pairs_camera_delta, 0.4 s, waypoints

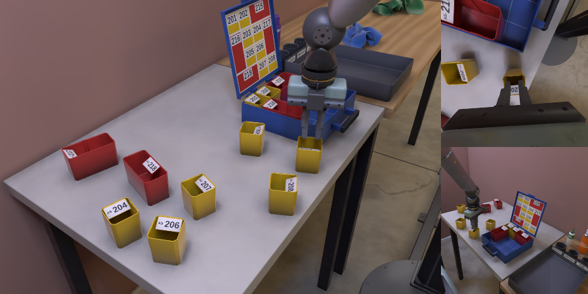R 196 -32 831, 3 82 57, 97 10 -20, 16. Camera 540, -3 -82 -57

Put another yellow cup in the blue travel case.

position x=+1 y=+14 z=+10 rotation rx=+0.0 ry=+0.1 rz=+0.2
